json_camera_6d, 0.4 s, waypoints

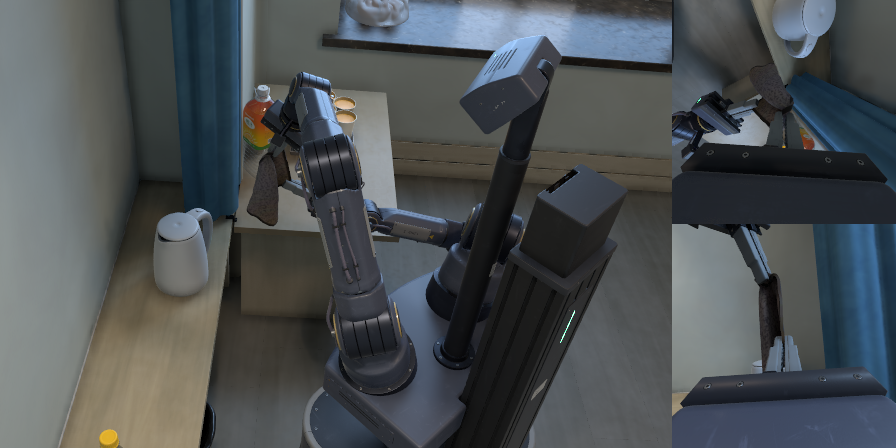R -115 -97 1794, -86 -35 -38, -5 -67 74, 2. L -138 -169 1689, -38 44 81, -78 -62 -4, 3. Camera 1403, 9 -74 -67
{"right": {"position": [-0.115, -0.097, 1.794], "rotation": [0.512, -0.652, -0.559, -0.053, -0.674, 0.737], "gripper": 0.002}, "left": {"position": [-0.138, -0.169, 1.689], "rotation": [-0.489, 0.652, -0.580, -0.783, -0.621, -0.038], "gripper": 0.003}}

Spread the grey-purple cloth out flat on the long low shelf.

{"right": {"position": [-0.115, -0.097, 1.794], "rotation": [0.512, -0.652, -0.559, -0.052, -0.673, 0.738], "gripper": 0.000}, "left": {"position": [-0.138, -0.169, 1.689], "rotation": [-0.487, 0.653, -0.580, -0.784, -0.619, -0.039], "gripper": 0.000}}
